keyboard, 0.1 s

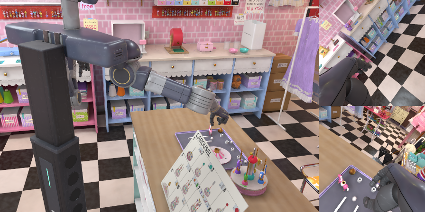R 325 739 1299, -7 98 20, 94 0 35, 15, tips 15 26 124, 15 68 125, 6 44 74, -10 40 66, -22 39 60. L -435 570 1586, 0 100 -1, -16 -1 -99, 96, tips 15 12 123, 21 -106 124, 4 -106 125, -13 -107 122, -28 -104 102. Base. Camera 858, 1 44 90, 100 -3 0

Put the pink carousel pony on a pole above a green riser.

R> a1 f7 w10 i2 e4
